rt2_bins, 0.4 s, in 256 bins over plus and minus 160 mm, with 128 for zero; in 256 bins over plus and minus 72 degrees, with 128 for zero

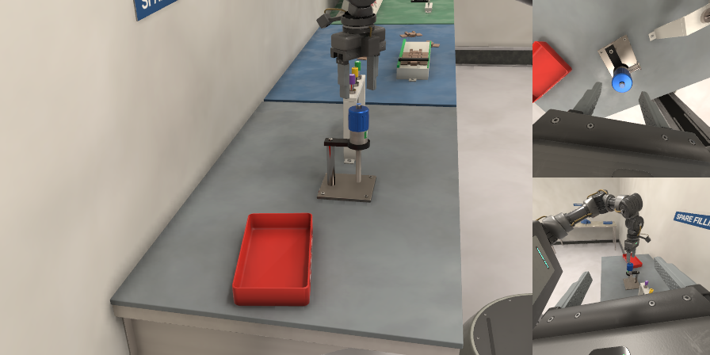R 396 -176 444, 21 97 -15, 96 -16 24, 110. L 542 194 242, 0 0 -100, -66 -75 0, 66. Camera 438 1433 662, 22 -87 -45, -97 -22 -6

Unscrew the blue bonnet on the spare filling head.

0 128 128 128 128 128 128 0 128 126 87 128 128 123 127
